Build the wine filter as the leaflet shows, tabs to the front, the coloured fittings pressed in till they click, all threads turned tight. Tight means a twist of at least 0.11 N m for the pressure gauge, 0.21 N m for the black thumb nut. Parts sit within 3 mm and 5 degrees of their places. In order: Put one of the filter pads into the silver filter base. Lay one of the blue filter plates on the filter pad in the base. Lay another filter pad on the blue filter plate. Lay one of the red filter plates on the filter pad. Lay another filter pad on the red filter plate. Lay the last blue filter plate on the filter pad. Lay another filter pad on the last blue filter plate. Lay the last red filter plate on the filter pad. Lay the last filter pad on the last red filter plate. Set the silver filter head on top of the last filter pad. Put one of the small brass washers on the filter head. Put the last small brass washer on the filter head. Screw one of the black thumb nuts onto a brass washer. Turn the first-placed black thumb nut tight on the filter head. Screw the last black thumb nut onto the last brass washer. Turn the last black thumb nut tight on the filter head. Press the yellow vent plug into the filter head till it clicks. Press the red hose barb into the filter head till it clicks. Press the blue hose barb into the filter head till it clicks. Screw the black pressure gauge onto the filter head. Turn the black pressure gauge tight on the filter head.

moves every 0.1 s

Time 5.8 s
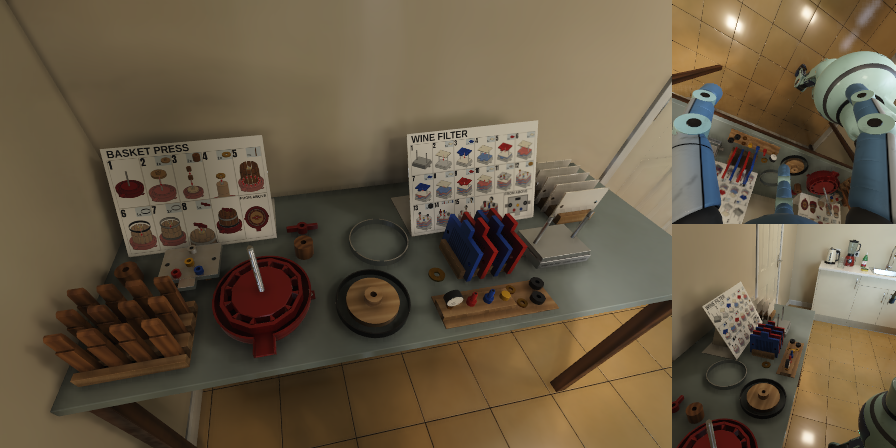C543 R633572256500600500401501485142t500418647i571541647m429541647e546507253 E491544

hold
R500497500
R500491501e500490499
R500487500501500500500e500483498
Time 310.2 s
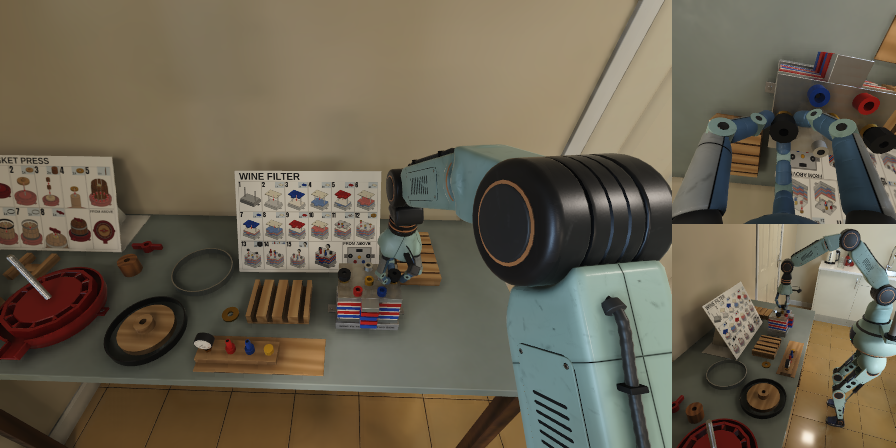C539 R538641379500600501412500547025t500479646i517511646m482510647e548537302 E501540

R499500500500555500500
R499500500500556500500
R499499500500556500500
R499500500500556500500
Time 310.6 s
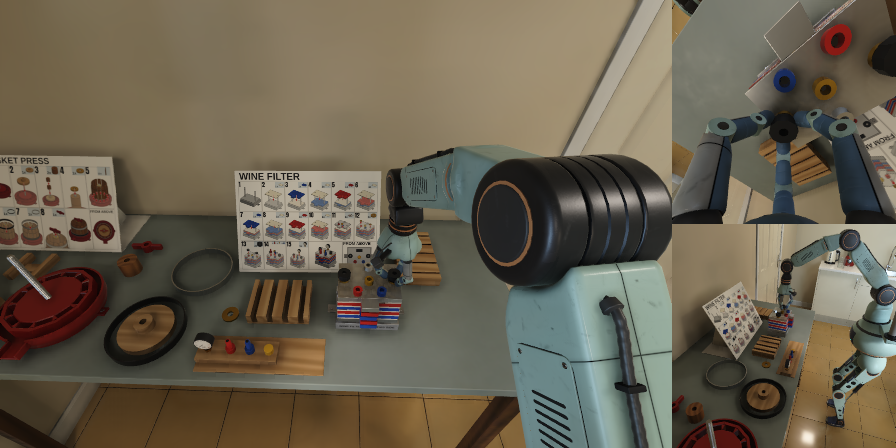C539 R538641379500600500476500597025t500479646i517511646m482510647e548537302 E501540

R499500500500556500500i490493495m512494494
R498499500501556500500
R498499500501556500500
R498500500500554500500
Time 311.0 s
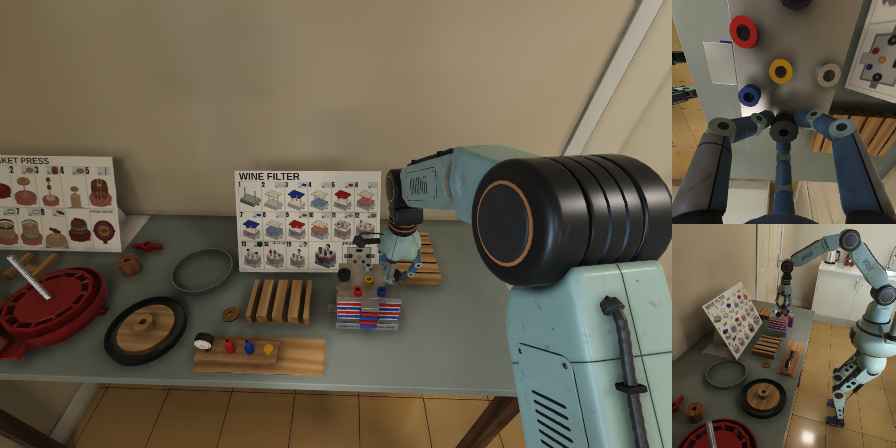C539 R538641378501600500556500583025t500479646i517511646m482510647e548537302 E501540

R498500500500555500500
R498499501501555500500
R498499501501556500500
R499499501501556500500
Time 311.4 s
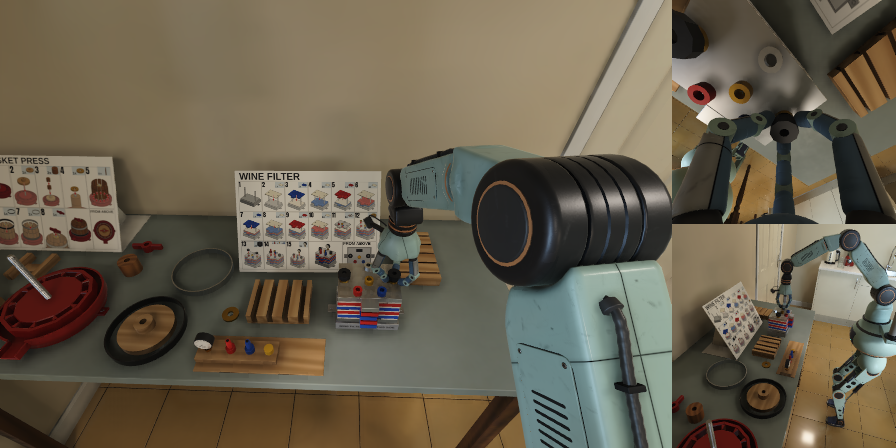C539 R538641378500600500599500514025t500480646i517512646m482510647e548537302 E501540

R499500501501556500500
R499499501501555500500
R499499501501555500500
R499500501500555500500t500505498i494496497m506496497
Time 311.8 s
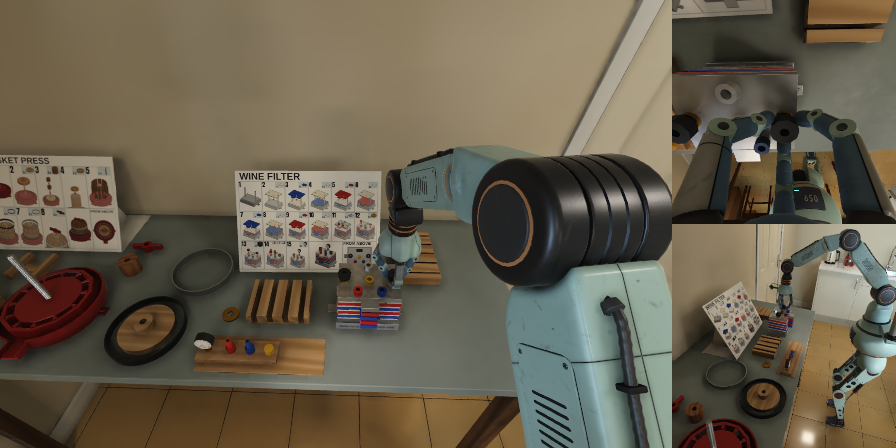C539 R538641378500600500577500437026t500480646i518512647m482510646e548537302 E501540

R499499501500556500500t500501500i499500500m501500500
R500499501501545500500t500498500i501501500m498501500
R500500501501523500500t500496500i503502500m496502500
R500500500500507500500t500495500
